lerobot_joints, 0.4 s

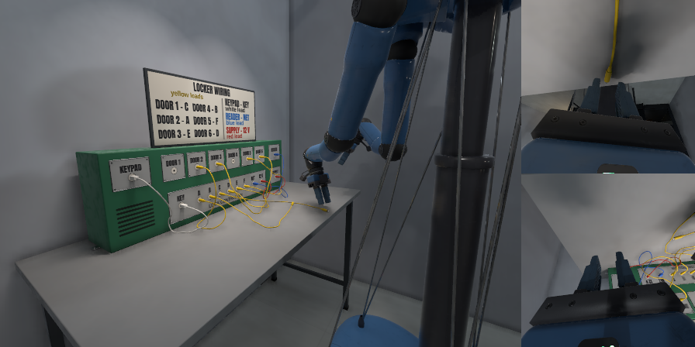R joints 56 -6 122 26 -102 -56, 350 -450 988, 47 7 -88, -14 99 0, 29. L joints -49 26 56 10 -103 -156, 326 -129 847, -36 16 -92, -43 -90 1, 30. Torso joints 780. Base. Camera -45 880 1157, 57 -80 -17, -82 -58 -2
{"right_j1.pos": 56.2, "right_j2.pos": -6.2, "right_j3.pos": 122.2, "right_j4.pos": 25.7, "right_j5.pos": -101.7, "right_j6.pos": -56.1, "right_grip.pos": 31, "left_j1.pos": -49.5, "left_j2.pos": 26.0, "left_j3.pos": 55.8, "left_j4.pos": 9.7, "left_j5.pos": -102.8, "left_j6.pos": -155.6, "left_grip.pos": 32, "t1.pos": 779.6, "forward.pos": 0.0, "left.pos": 0.0, "turn_left.pos": 0.0}

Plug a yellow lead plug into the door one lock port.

{"right_j1.pos": 56.2, "right_j2.pos": -6.2, "right_j3.pos": 122.2, "right_j4.pos": 25.7, "right_j5.pos": -101.7, "right_j6.pos": -56.1, "right_grip.pos": 31, "left_j1.pos": -49.7, "left_j2.pos": 28.4, "left_j3.pos": 46.1, "left_j4.pos": 9.2, "left_j5.pos": -95.8, "left_j6.pos": -156.5, "left_grip.pos": 32, "t1.pos": 779.6, "forward.pos": 0.0, "left.pos": -0.2, "turn_left.pos": 0.0}
